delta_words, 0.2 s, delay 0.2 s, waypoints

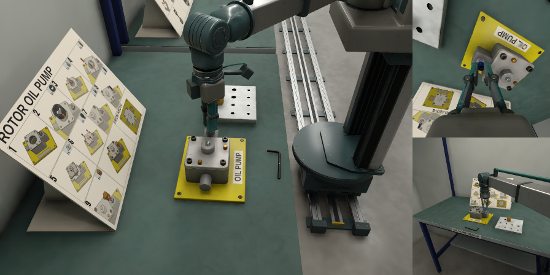R -9 522 634, 1 100 -1, 38 -1 -93, 13. Base. Camera 1477, -2 67 74, 100 3 0

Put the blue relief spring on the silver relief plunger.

R down 8 tipaway 0 close 13 B500500500
